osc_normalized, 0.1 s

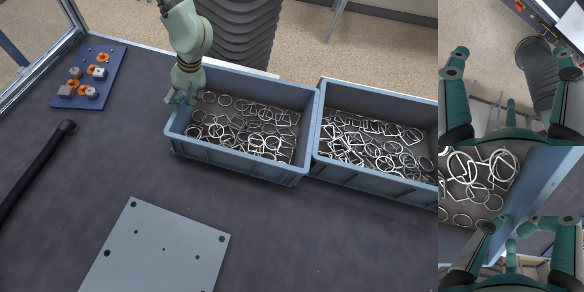R 345 -517 106, -14 -8 -99, -88 -45 16, 12, tips 0 -4 148, 16 9 108, -16 9 108. L 481 107 378, 0 0 -100, 0 -100 0, 142, tips 0 82 147, 71 -41 147, -71 -41 147. Base. Camera 755 -761 666, -36 33 -87, 67 74 0

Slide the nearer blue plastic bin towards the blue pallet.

[-0.063, -0.022, 0.000, 0.000, 0.000, 0.000, 0.87, 0.000, -0.007, 0.003, 0.000, 0.000, 0.000, 0.000, 0.000, 0.000, 0.002, 0.004, -0.001, 0.000, 0.000, 0.000, -1.00, 0.000, 0.000, 0.000, 0.000, 0.000, 0.000, 0.000, 0.000, 0.000, 0.000, 0.000, 0.000]
